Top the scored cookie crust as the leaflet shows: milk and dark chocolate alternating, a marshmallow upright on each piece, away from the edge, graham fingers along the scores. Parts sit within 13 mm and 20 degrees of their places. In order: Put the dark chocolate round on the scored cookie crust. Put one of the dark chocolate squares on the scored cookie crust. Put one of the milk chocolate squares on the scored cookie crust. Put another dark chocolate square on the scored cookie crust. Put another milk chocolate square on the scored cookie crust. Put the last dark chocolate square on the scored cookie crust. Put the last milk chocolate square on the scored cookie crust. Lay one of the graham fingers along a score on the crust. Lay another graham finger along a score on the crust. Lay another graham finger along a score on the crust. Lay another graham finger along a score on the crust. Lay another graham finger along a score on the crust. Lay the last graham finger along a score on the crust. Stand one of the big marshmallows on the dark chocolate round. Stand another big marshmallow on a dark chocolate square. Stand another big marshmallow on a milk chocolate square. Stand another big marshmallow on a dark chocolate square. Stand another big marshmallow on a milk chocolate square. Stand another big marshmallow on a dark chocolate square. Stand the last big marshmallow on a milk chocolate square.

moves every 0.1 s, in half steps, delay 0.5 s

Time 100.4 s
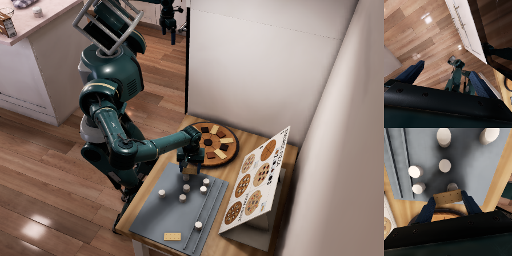C545 R510780466500600500400500506062e456703419 L479732652500600500544500410110e405675665

R497506574502492500500
R500506547502494500500
R501506526
R500508510
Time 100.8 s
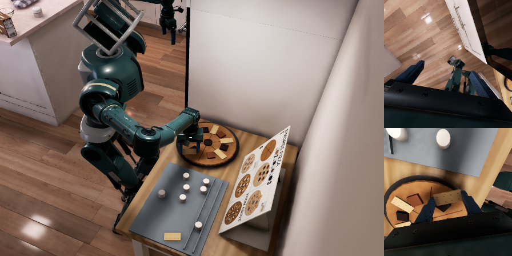C545 R510780494500600499400500494062e475702432 L479732653500600500545500410110e405675665

R500506502
R500504500
hold
hold
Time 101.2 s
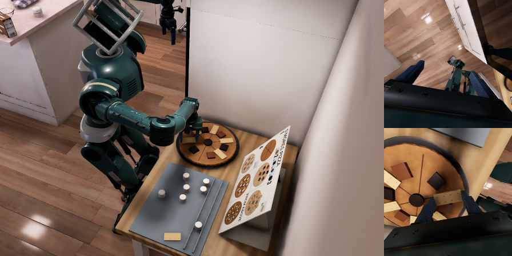C545 R509782510500600500401500487062e485702443 L479732653500600500545500410110e405675665

hold
R493512495498500500500
R488522492
R493526495
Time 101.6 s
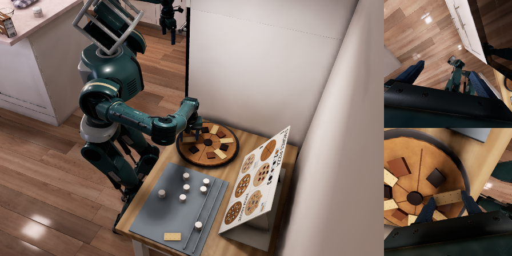C545 R510783511500600500401500487062e486703445 L479732653500600500544500410110e405675665

R502520500
R508514500
R508510500500498500510
R506504501500498500507
R502500502500500500500
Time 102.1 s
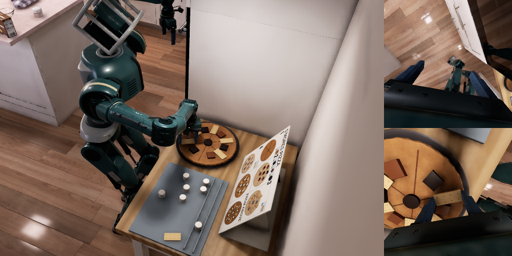C545 R508786510500600500401500487062e486705444 L479732652500600500544500410110e405675665

hold
R500498500
R500488500
R500476498
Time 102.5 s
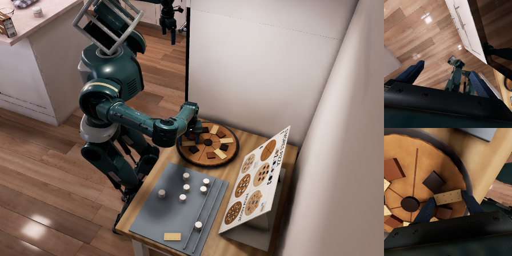C545 R510789511500600500401500486069e487706445 L479732653500600500545500410110e405675665

R499466494
R499462486500500500504
R496474464500502500500
R493490438e459488451
R487500409500502502500
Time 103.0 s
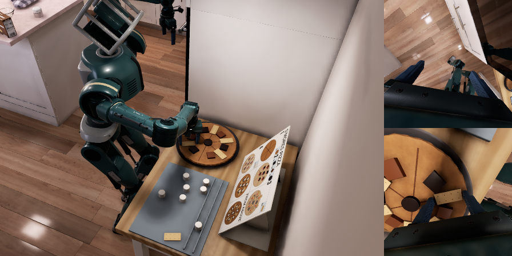C545 R510788511500600500401500487069e487705445 L479732653500600500545500410110e405675665

R484498387500504500500
R483498373500504500500
R484498364500504500500
R481500363498504500500e391510439
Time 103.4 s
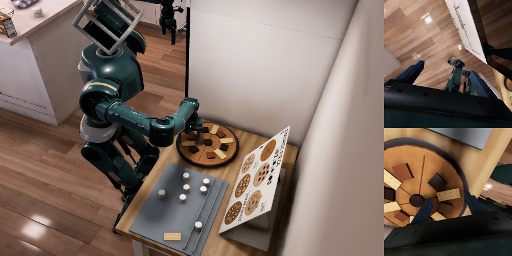C545 R509781505500600500401500487073e481702438 L479732653500600500545500410110e405675665

R481500361498506500500e394512453
R484500364
R483500361498504500500
R483500362498506500500
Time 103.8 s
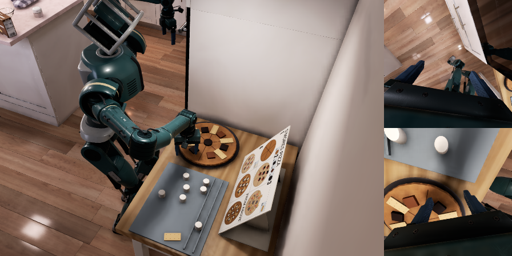C545 R506780481500600500401500490073e460703421 L479732652500600500545500410110e405675665

R483498361
R483500362498504500500
R483500361498504500500
R484500366500504500500
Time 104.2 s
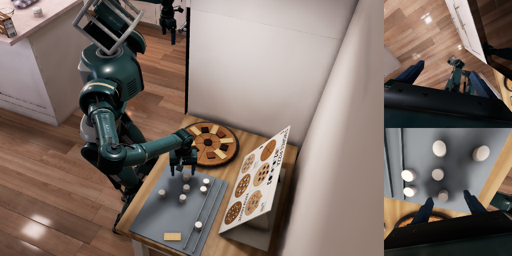C545 R502780452500600500400500493073e438707412 L479732653500600500545500410110e405675665

R486498376500504500500
R489500398498504500500
R492500424
R496500450498502500500
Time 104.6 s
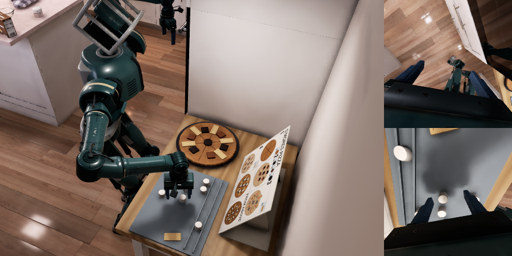C545 R499780426500600500400500496073e427710411 L479732653500600500545500410110e405675665

R498500472
R501502487
R501504496
hold
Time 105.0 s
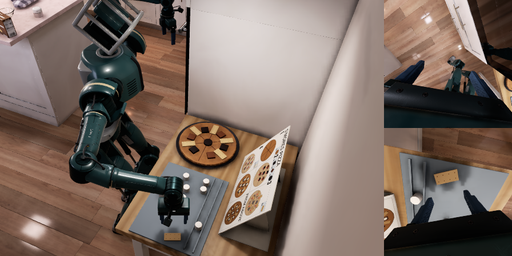C545 R495780398500600501400500499073e422712411 L479732652500600500545500410110e405675665

hold
hold
R500520500
R498540500500500500497
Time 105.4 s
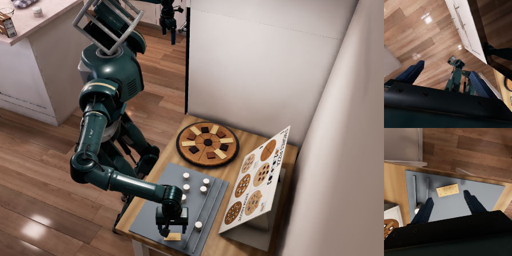C545 R495780392500600500400500500073e423712411 L479732653500600500545500410110e405675665

R498548500
R500538500500500498497
R500526500
R500516500500500500497
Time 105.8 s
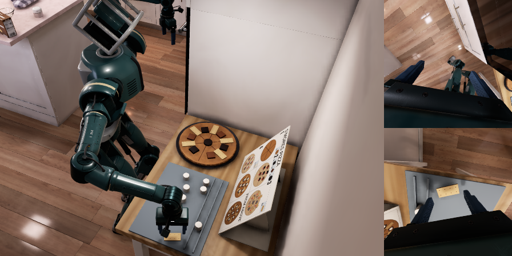C545 R495782392500600500400500500073e424712411 L479732653500600500545500410110e405675665

hold
R502500500500500500497
R500488500
R500476502
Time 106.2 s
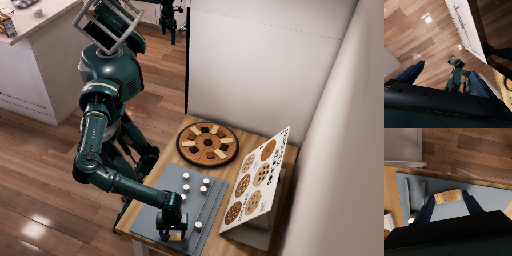C545 R494790392500600500400500500067e425712411 L479732653500600500545500410110e405675665

R501466506500498500500
R505462513500494500500
R511468534500488500500
R517478560500480500500
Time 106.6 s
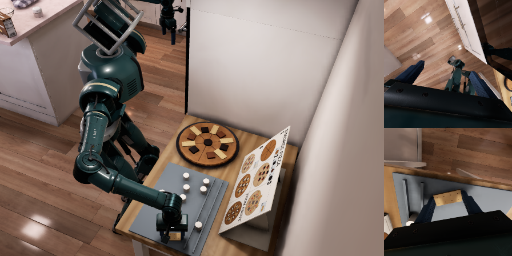C545 R494790392500600500400500500063e426712411 L479732653500600500545500410110e405675665

R527486588500470500500
R534490611500464500500
R537492627500458502500e544488505
R538496631500456502500e557482506
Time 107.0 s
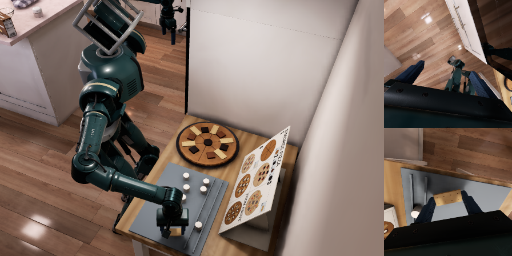C545 R495784394500600500400500497063e424712411 L479732653500600500545500410110e405675665

R538498633502456500500e568480510 Le500496498
R539500635502456500500e577482516 Le500506500
R538500633502454500500e589484524
R541500635502454500500e597486533
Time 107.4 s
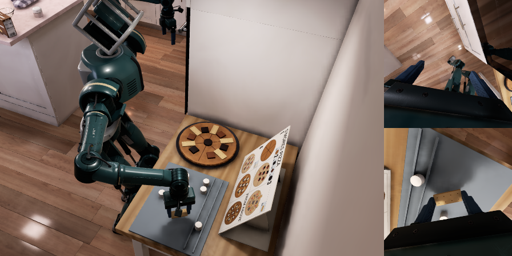C545 R502781418500600499405500470063e429711411 L479732653500600500545500410110e405675665

R538500633502456500500e601484544
R538502633502456500500
R537502629500456500500
R535504619500460500500
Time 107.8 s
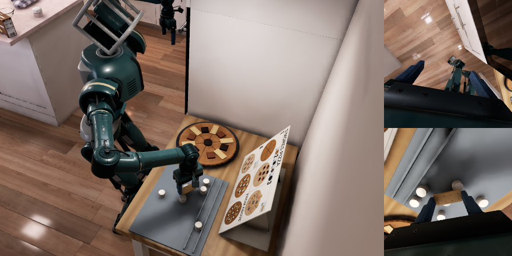C545 R509781443500600499417500444063e440707413 L479732652500600500544500410110e405674665

R529504598502468500500
R522506575502476500500
R514508548502484500500
R508508527502490500500
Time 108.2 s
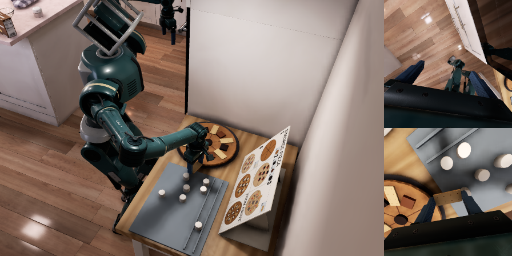C545 R517781471500600499440500420063e462704422 L479732653500600500545500410110e405675665

R504506511
R501506504
R500504500500500500500
hold
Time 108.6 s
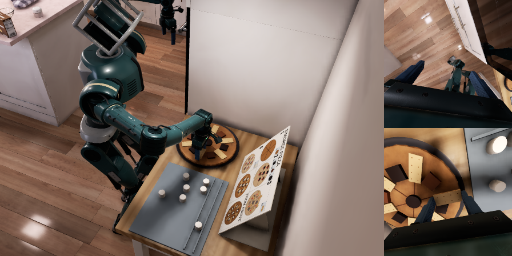C545 R523782492500600499460499408063e479705436 L479732653500600500545500410110e405675665

hold
R496510491
R492520483
R496524489
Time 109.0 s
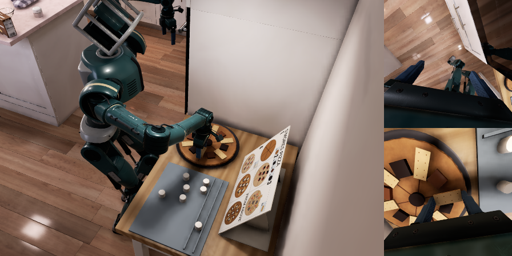C545 R524783493500600500462500408063e480705437 L479732653500600500545500410110e405675665

R500520500
R504514507
R504508507500500500506
R503504505
hold
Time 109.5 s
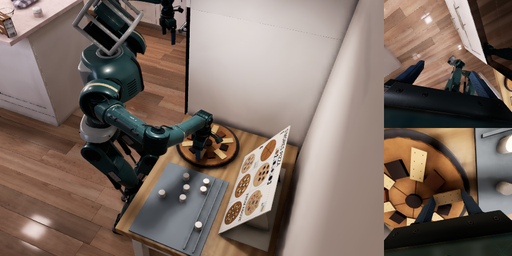C545 R523785491500600500462500408063e479707436 L479732653500600500545500410110e405675665

hold
R500500500
R500490500
R500478498e498482498
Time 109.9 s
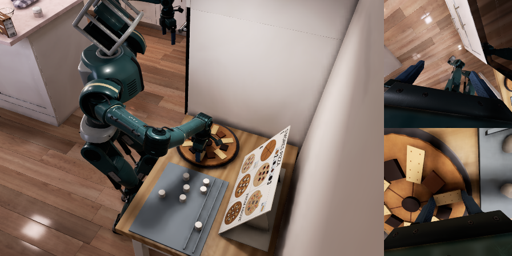C545 R523789492500600500462500408063e480708436 L479732653500600500545500410110e405675665

R496464493500502500500
R491460486500506500497
R480474463500518500500
R469490439500530500497
R453496412500542500500
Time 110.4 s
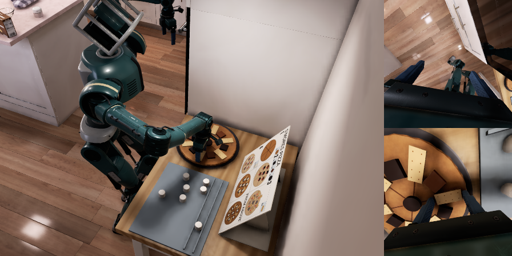C545 R523787492500600500462500408069e480707437 L479732653500600500545500410110e405675665

R443496395500548500497
R446496401498546500500
R456498419498538502497
R472500447498526502500
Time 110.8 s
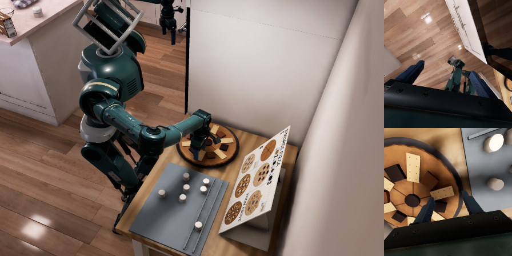C545 R520781485500600500451500413062e473704430 L479732653500600500544500410110e405675665

R483502469500516500497
R493502487
R497504496500502500497
R500504500
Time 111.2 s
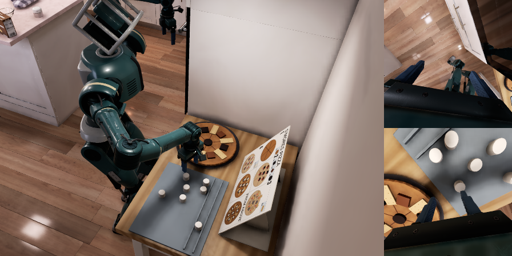C545 R509780465500600500426500433056e454706418 L479732652500600500544500410110e405675665

R500502500500500500497
hold
R500500500500500500497
hold
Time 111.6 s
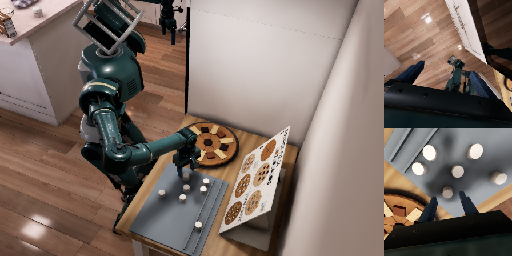C545 R507781461500600500421500439050e449706416 L479732652500600500545500410110e405675665

R500500500500500500497
hold
R500500500500500500497
R500504500
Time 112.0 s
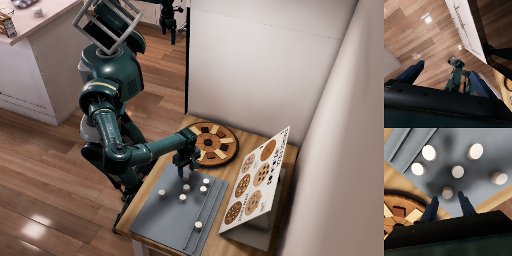C545 R506781461500600500421500439044e450706416 L479732653500600500545500410110e405675665

R502508500
R502510500
R500508502
R500512502
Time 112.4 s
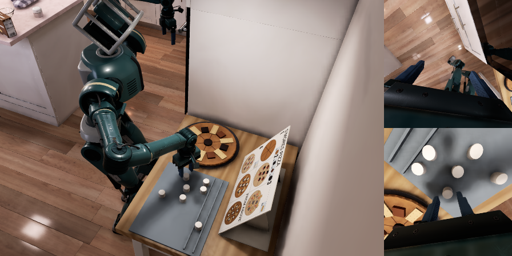C545 R507781461500600500421500439038e450706416 L479732653500600500545500410110e405675665

R500520500498500500497e511498506
R500524498
R500522500500500500497
R500516500
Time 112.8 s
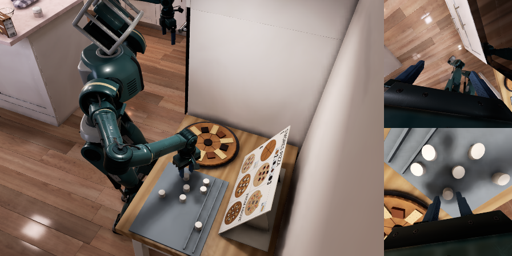C545 R507783461500600500421500439038e450707416 L479732653500600500545500410110e405675665

R500512500500500500497
hold
R500502500500500500497
hold
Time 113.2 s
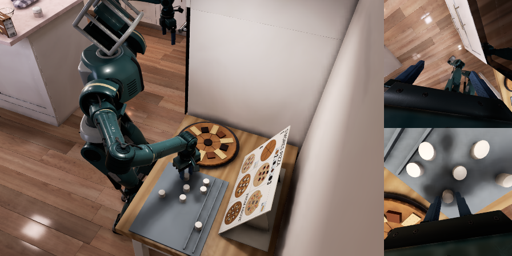C545 R507787461500600499421499439032e452707417 L479732653500600500545500410110e405675665

R500500500500500500497
hold
hold
R500490500500500500497
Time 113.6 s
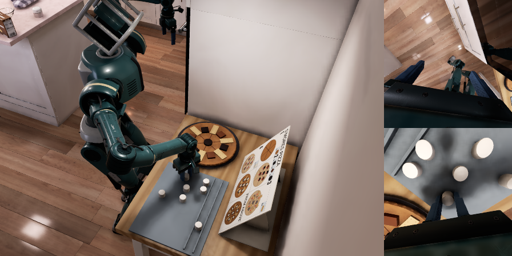C545 R507789461500600499421499439028e452708417 L479732653500600500545500410110e405675665

R500478500
R503468504
R504462509
R514462526500500500497
R524466546500500500496
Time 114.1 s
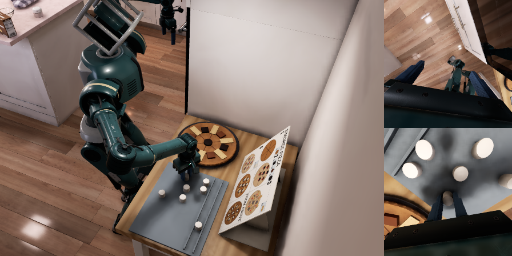C545 R507789461500600499421499439025e452708417 L479732653500600500545500410110e405675665

R536472572500500500508
R547478596e589480553
R554484611500500500508e601478571
R558488619e599486581
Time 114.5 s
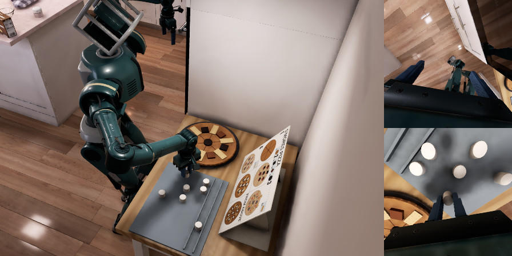C545 R507783462500600499421500439023e451706417 L479732653500600500545500410110e405675665

R557494617e590492589
R554498611
R546500594
R536500576
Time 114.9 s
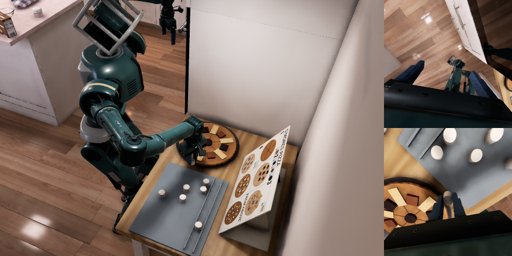C545 R514776476500600499421499439021e464703424 L479732652500600500545500410110e405675665

R525500550
R516500529
R509502512
R503504504
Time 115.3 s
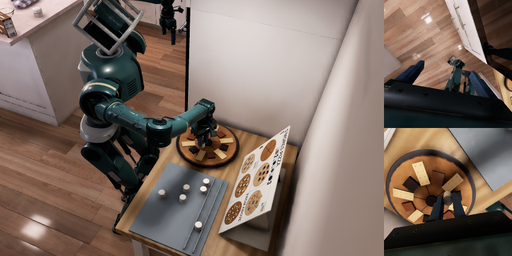C545 R526775500499600499421499439020e484700442 L479732653500600500544500410110e405675665

R500504500
hold
hold
R500516500
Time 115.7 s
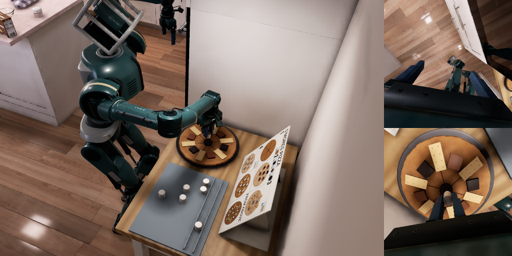C545 R532775513500600499421499439020e491702453 L479732653500600500544500410110e405675665

R500532500
R500538500502500500500
R500532500
R500522500
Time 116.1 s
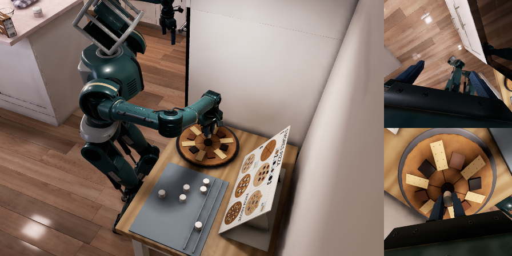C545 R532775513500600500421500439020e491702453 L479732653500600500545500410110e405675665

R500514500500500500516
hold
hold
hold
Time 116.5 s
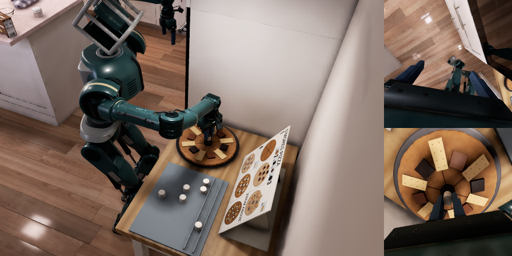C545 R532781513500600500421500439020e492706454 L479732653500600500545500410110e405675665

R500498500
R500488500
R500476500
R500466500
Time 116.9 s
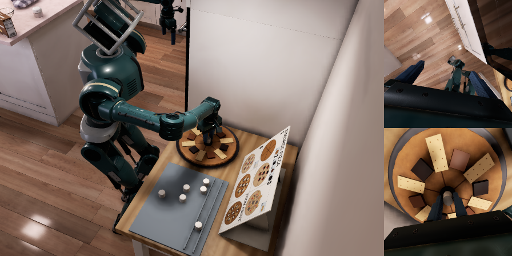C545 R532784513500600500421500439030e492707454 L479732653500600500545500410110e405675665

R500462500
R501472494
R499490486
R496500464500504502500
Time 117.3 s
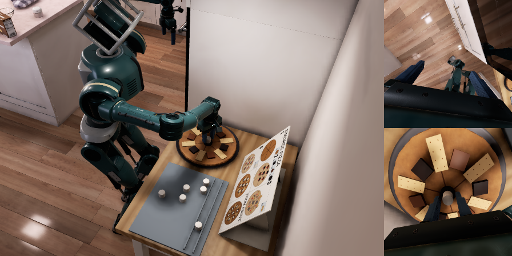C545 R532783513500600500421500439036e492706454 L479732653500600500545500410110e405675665

R495500440500508500500
R493500408500512500500e461492441
R492500385500516500500
R491500371500516500500
